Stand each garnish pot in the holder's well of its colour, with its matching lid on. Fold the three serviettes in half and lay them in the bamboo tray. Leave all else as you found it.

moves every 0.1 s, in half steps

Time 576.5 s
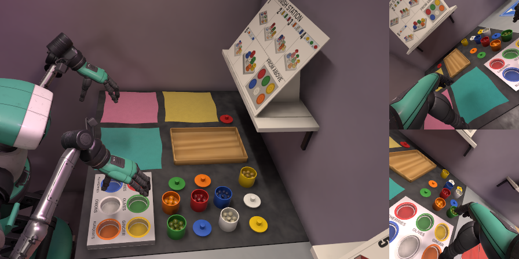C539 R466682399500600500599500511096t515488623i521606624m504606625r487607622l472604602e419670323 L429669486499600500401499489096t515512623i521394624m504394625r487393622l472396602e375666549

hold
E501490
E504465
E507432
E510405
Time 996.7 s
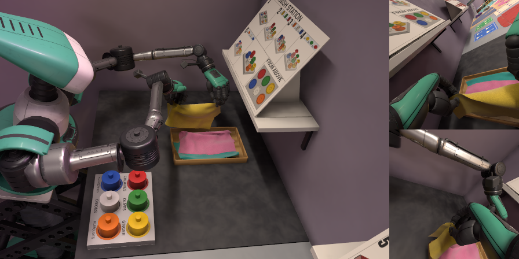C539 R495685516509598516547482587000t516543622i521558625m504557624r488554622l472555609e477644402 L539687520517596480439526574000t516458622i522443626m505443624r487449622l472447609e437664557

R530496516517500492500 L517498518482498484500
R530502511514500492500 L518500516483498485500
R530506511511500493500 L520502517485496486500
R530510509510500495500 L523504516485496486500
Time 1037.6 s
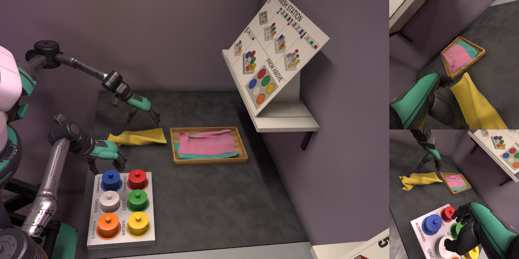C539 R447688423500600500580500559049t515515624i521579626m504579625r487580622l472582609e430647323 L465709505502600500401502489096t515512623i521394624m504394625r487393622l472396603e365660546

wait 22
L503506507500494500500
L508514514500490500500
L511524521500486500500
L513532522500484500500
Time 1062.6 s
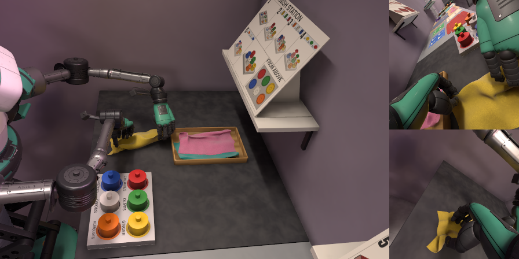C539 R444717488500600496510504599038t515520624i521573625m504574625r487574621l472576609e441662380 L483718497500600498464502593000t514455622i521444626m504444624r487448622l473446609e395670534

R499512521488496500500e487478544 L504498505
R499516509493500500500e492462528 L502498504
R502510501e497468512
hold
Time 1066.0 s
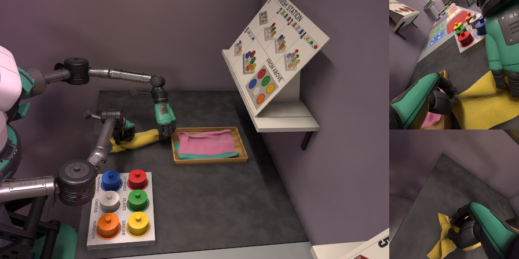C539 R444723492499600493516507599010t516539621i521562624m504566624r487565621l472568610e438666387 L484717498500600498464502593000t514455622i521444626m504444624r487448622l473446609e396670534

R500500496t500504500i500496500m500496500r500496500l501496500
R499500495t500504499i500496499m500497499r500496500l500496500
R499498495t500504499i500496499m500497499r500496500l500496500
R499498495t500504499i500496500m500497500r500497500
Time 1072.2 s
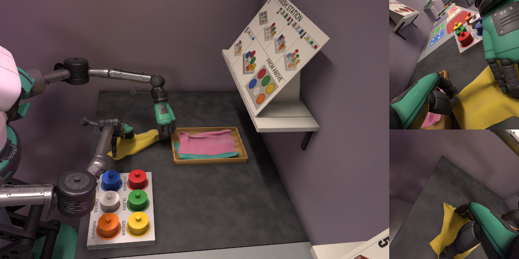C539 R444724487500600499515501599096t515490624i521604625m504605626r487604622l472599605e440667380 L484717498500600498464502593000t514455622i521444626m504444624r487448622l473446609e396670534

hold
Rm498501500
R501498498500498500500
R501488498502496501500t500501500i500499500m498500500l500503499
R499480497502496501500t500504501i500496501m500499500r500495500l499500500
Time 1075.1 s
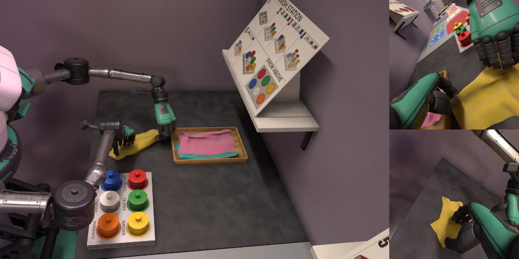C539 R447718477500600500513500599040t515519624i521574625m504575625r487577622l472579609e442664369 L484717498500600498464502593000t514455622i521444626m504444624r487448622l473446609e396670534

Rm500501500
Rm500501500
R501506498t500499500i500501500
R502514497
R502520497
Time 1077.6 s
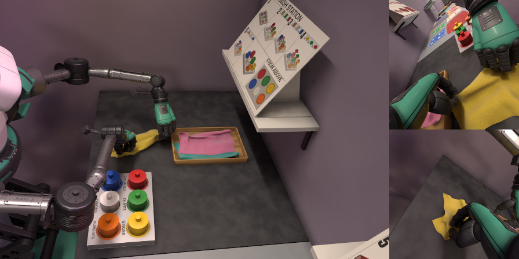C539 R448724478500600501513499599007t516539622i521559624m504563624r487560622l472561609e441667370 L484717498500600498464502593000t514455622i521444626m504444624r487448622l473446609e396670534

Rt500495502
Rt500495502i500502501r500499500
Ri500502501
Rl500499500
Rr500499500
R500500500
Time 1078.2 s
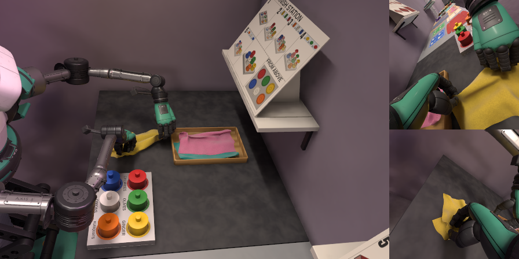C539 R448724478500600501513499599010t515537623i521560625m504563625r487558621l472560609e441667370 L484717498500600498464502593000t514455622i521444626m504444624r487448622l473446609e396670534

R500496500
R498488499
R498480499
R499476502t500498500i500501500r500501500l500501500
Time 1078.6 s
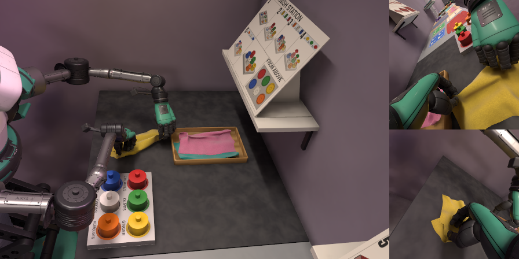C539 R448721478500600500513500599014t515533624i521561625m504564625r487558621l472560609e442666370 L484717498500600498464502593000t514455622i521444626m504444624r487448622l473446609e396670534

R498478503r500503500l500503500
R497482505t500492500i500507500m500505500r500510500l500509500
R499488506t500497500i500503500m500501500r500506500l500506500
R499494506t500493500i500506500m500505500r500509500l500509500
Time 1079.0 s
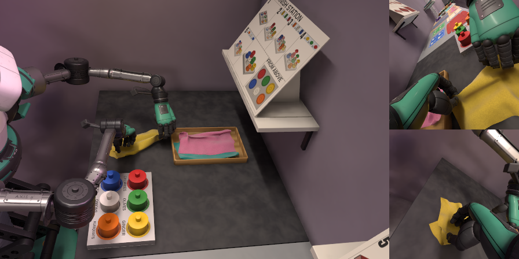C539 R447718479500600500513500599023t515528624i521566625m504566625r487565621l472567609e442665371 L484717498500600498464502593000t514455622i521444626m504444624r487448622l473446609e396670534

R497498505t500492500i500507500m500507500r500509500l500509500
R496500502
hold
hold
hold
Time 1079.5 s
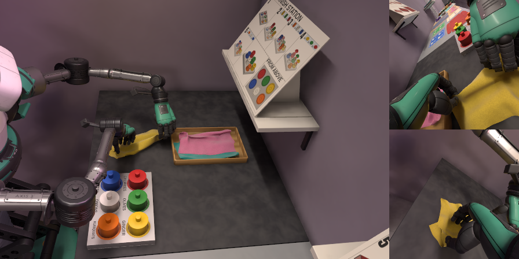C539 R447718480500600500513500599037t515521624i521573625m504573625r487574621l472575609e442665371 L484717498500600498464502593000t514455622i521444626m504444624r487448622l473446609e396670534

R499508502497506501500t500499500i500501500m500501500r500501500l500501500
R498516503495510501500t500498500i500502500m500502500l500502500
R498518503495510501500r500501500
R499518502496506500500
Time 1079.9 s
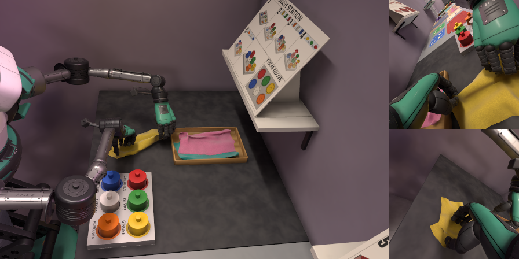C539 R447721480499600497518503598040t515519624i521575625m504575625r487575621l472577609e441665373 L484717498500600498464502593000t514455622i521444626m504444624r487448622l473446609e396670534

R500518500
R500516500
R500510500
R498508499t500502500i500498500m500498500r500498500l500498500
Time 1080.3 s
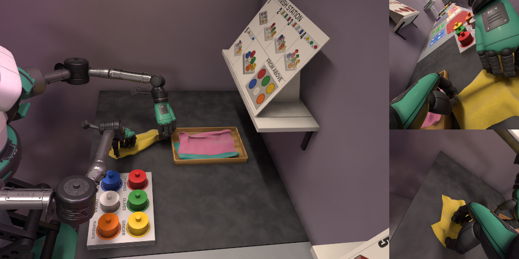C539 R447723480500600497519503598041t515519624i521574625m504575625r487575621l472577609e441666374 L484717498500600498464502593000t514455622i521444626m504444624r487448622l473446609e396670534

R499508497t500507500i500497500m500499500r500495500l500495500
R500508493t501514498i500493499m500497500
R499508490t502520496i500489498m500495499r500496500l500496500
R499508490t501516496i500489498m500494499r500497500l500497500
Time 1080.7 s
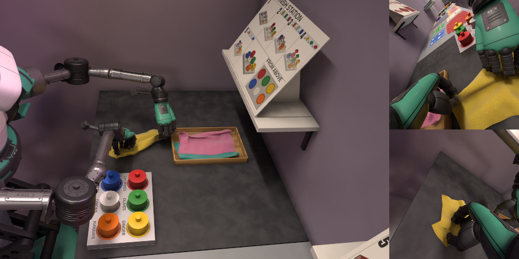C539 R447724480500600497519503598024t516532622i521570624m504572625r487570621l472572609e441666373 L484717498500600498464502593000t514455622i521444626m504444624r487448622l473446609e396670534

R498508492t501511497i500491498m500494499r500496500l500496500
R498506492i500494499m500495500r500495500l500495500
Rt500500501i500496500
Rt499496502i500500501r500496500l501496500
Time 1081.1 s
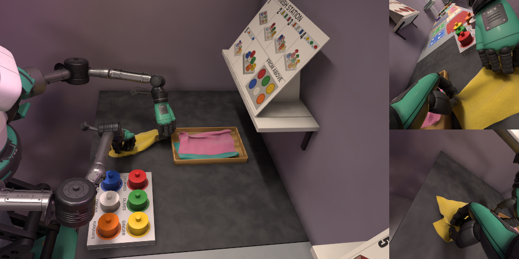C539 R446724479500600497519503598007t517542620i521561623m504567624r487565621l472567609e441666372 L484717498500600498464502593000t514455622i521443626m504444624r487448622l473446609e396670534

Rt499493503i500502501m500498501
Rt499493502i500502501r500497500l500497500
Rt499494502i500502501
Ri500502501r500498500l500498500
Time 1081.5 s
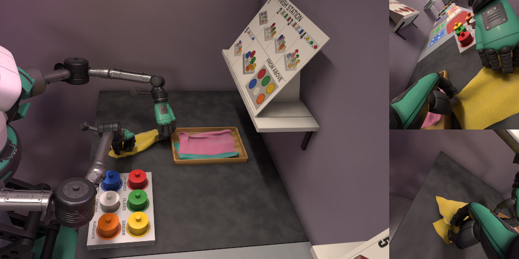C539 R446724479500600497519503598015t515534623i521562624m504567624r487562621l472564609e441666372 L484717498500600498464502593000t514455622i521443626m504444624r487448622l473446609e396670534

Rt500497501
Rt500497501
Ri500503501r500501500l500501500
R499506495i500502501m501499501r500504500l500504500
Rt500500501m501501501r500501500l500501500
Rt501507499i500498500m500498500
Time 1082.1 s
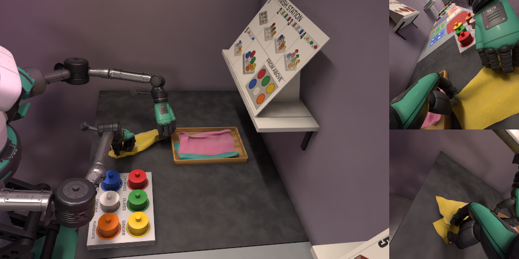C539 R446724478500600497519503598018t515532624i521563625m504568625r487563621l472565609e441666372 L484717498500600498464502593000t514455622i521443626m504444624r487448622l473446609e396670534

Rt501514496i500494499m500496499r500498500l500498500
Rt501516495i500492498m500494499r500498500l500498500
R499506495t501514494i500492497m501494498r500498500l500498500
Rt501509496i500493498m500495499r500498500l500498500
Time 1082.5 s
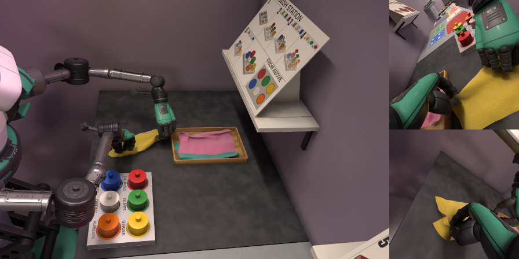C539 R446724478500600497519503598001t516545620i521559624m504564624r487560621l472562609e441666372 L484717498500600498464502593000t514455622i521443626m504444624r487448622l473446609e396670534

Rt501508497m500495499
R498504496
Rt501508497i500492498r500499500l500499500
R498504496t501509497m501495499r500498500l500498500
Ri499491497
R498502496r500498500
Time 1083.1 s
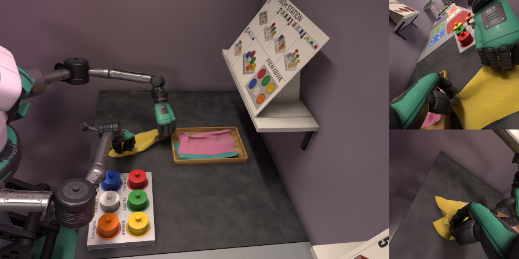C539 R446724478500600497519503598000t516546621i521559625m504563625r487558622l472559609e442666371 L484717498500600498464502593000t514455622i521443626m504444624r487448622l473446609e396670534

Rt501510496i499490497m500494498r500498500l500499500
hold
R498502499
Rm500494498r500499500l500499500
Rt502511495i500490496
Rr500499500
hold
R497498498
R497494498
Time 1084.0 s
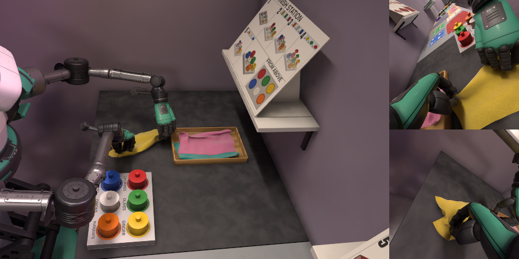C539 R446723478500600497519503598000t516546621i521559625m504562625r487556622l472558609e442666371 L484717498500600498464502593000t514455622i521443626m504444624r487448622l473446609e396670534

R500486500
R501482503
R500478504
R500480504
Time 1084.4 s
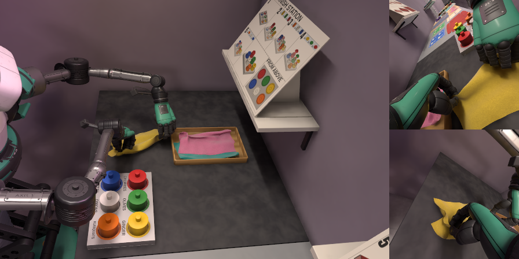C539 R447720478500600497519503598000t516546621i521559625m504562625r487556622l472558609e442664372 L484717498500600498464502593000t514455622i521444626m504444624r487448622l473446609e396670534

R500482504
R501486503
hold
hold
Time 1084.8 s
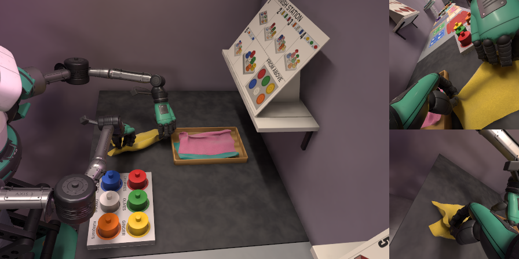C539 R447717479500600496519504598000t516546621i521559625m504562625r487556622l472558609e442663372 L484717498500600498464502593000t514455622i521444626m504444624r487448622l473446609e396670534

hold
hold
R496490502500502500500 L500490500
R493478503502502501500 L500478500
R492466505503502499500 L501464498498498499500
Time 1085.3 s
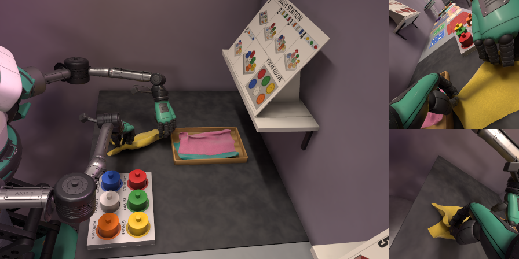C539 R446715479499600497520503598000t516546621i521559625m504562625r487556622l472558609e442662373 L484715498500600498464502593000t514455622i521444626m504444624r487448622l473446609e396669534

R493460503503502499500 L504458498
R494456506503504499500 L505456499498496499500
R496456507504504500500 L505456499498496499500e503480502
R495456509504504500500 L505454499498496499500
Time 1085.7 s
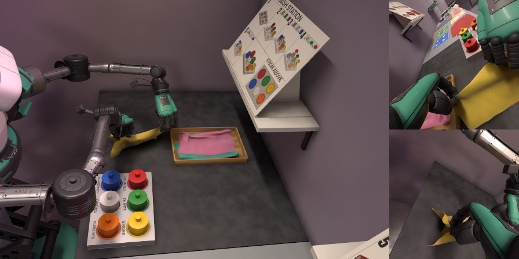C539 R445706481500600500522500598000t516546621i521559625m504562625r487556622l472558609e442658373 L485706498501600497462503592000t514455622i521444626m504444624r487448622l473446609e396666534

R498456508503504499500 L505456499498494499500
R498456511503506499500 L508456495498492499500
R499456509503506499500 L509456496497492498500
R501454510503508499500 L510456495497492498500
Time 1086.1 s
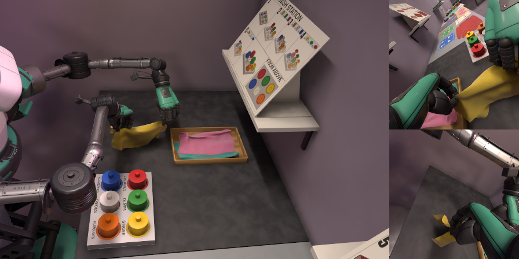C539 R445696483501600502526498596000t516546621i521559625m504562625r487556622l472558609e442654374 L487697497502600495457505590000t514455622i521444626m504444624r487448622l473446609e397663534

R501456510501508498500 L512456496497492498500
R503458511500508500500 L513456494497490498500
R503458511502508501500 L513458494497488498500
R502466508502508501500i499489496 L511466493497490498500
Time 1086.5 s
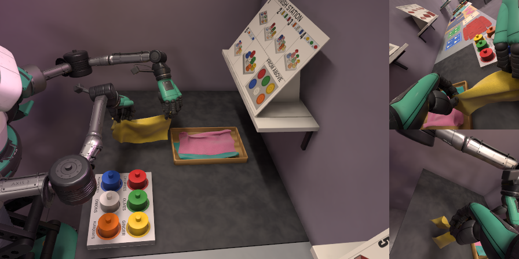C539 R446688485501600503532497595000t516546621i521559625m504562625r487556622l472558609e441650376 L489688495504600493451508587000t514455622i521444626m504444624r487448622l473446609e398661534

R501476505501506498500 L508476495498494499500
R501488503500504500500 L504488498
hold
R497500501
